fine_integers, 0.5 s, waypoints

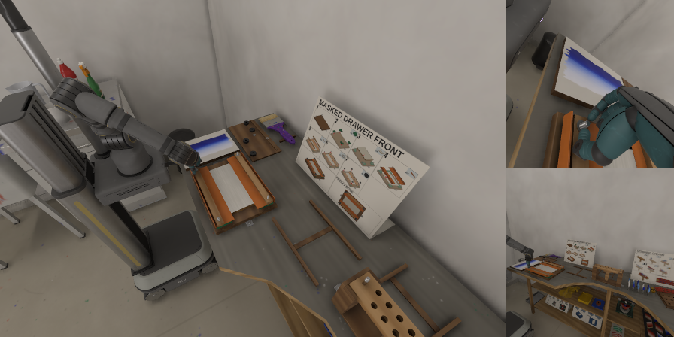R 288 -177 47, 1 1 -100, 50 87 1, 7, tips 15 25 90, 15 54 92, 6 36 62. Base. Camera 228 -887 703, 28 65 -71, 89 -45 -5
28815,-17676,4688,8060,30326,192,711,1462,2512,9036,1479,5358,9160,551,3608,6249,0,0,0

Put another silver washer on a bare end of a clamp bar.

36851,-16298,8642,10492,29511,322,1212,1464,2166,9038,1381,5691,9156,550,3614,6266,-3,18,0
